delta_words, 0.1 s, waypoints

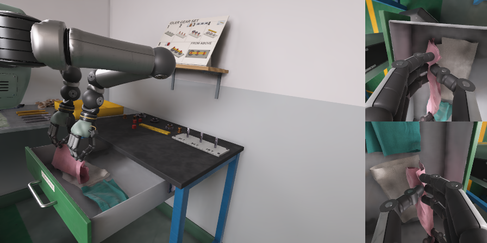R -372 365 682, -16 97 -20, -61 -26 -75, 0, tips 0 -13 143, 23 -2 144, 0 4 148, -23 -4 144. L -517 367 782, -17 97 -19, 63 26 73, 0, tips 0 16 143, 23 5 144, 0 -1 147, -23 5 144. Base. Camera 1153, 3 25 97, 99 -11 0

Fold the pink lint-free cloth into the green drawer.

R down 1 tipaway 0t500507497i500501500m500491497 L right 1 down 2 tipaway 0 open 1t500495498i500499500m500507498r500500500 B500500500
